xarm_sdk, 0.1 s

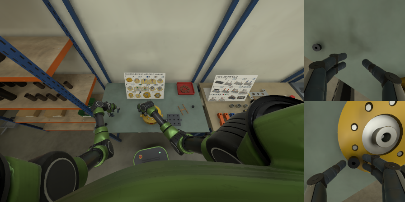R 502 0 906, 0 0 -100, -73 -68 0, 36, tips 0 -27 146, 12 26 147, -12 25 147. L 541 264 919, 0 0 -100, 45 -89 0, 35, tips 0 26 145, 12 -25 147, -12 -26 147. Base. Head -11 60. Camera 99 -11 1828, 49 -9 -87, -19 -98 0
right.set_servo_cartesian([501.5, -0.4, 905.8, 180.0, 0.1, -46.9])
right.set_gripper_position(241)
right.move_thumb(0.0, -27.2, 145.7)
right.move_index(11.5, 25.9, 146.7)
right.move_middle(-11.5, 25.3, 146.6)
left.set_servo_cartesian([541.3, 264.1, 919.1, 179.9, 0.1, 27.0])
left.set_gripper_position(234)
left.move_thumb(0.0, 26.4, 145.4)
left.move_index(11.5, -25.0, 146.8)
left.move_middle(-11.5, -25.8, 146.9)
base.move(0.0, 0.0, 0.0)
head.move(-10.7, 60.1)

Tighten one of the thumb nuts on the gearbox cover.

right.set_servo_cartesian([501.7, -0.6, 908.1, 179.9, 0.2, -19.0])
right.set_gripper_position(239)
right.move_thumb(0.0, -26.7, 145.8)
right.move_index(11.5, 26.5, 146.4)
right.move_middle(-11.5, 25.7, 146.7)
left.set_servo_cartesian([541.3, 263.9, 919.1, 179.9, 0.1, 27.0])
left.set_gripper_position(230)
left.move_thumb(0.0, 26.7, 145.5)
left.move_index(11.5, -24.9, 146.9)
left.move_middle(-11.5, -25.7, 147.0)
base.move(-0.1, 0.1, 0.0)
